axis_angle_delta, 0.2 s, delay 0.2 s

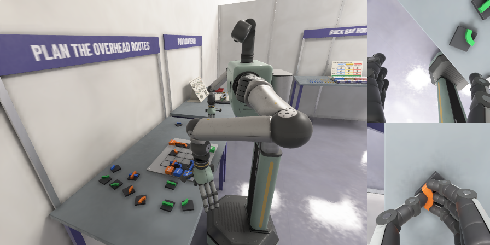R 224 -539 847, -1 5 -100, -2 100 5, 6, tips 0 -11 144, 23 6 146, 0 13 146, -23 6 146. L 276 461 963, -3 5 -100, 48 -88 -6, 126, tips 0 76 145, 23 -74 147, 0 -74 147, -23 -74 147. Base. Camera 253 1017 1550, 14 -90 -41, -99 -13 -6

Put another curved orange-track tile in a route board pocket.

right position: 0.1 0.0 2.3; rotation: 0.82 -0.13 -0.55 0.1; gripper: 0.0; thumb: 0.0 2.0 -1.0; index: 0.0 -0.9 -0.4; middle: 0.0 -1.2 -0.5; ring: 0.0 -1.1 -0.5
left position: 0.0 0.0 0.0
base: 0.0 0.0 0.0
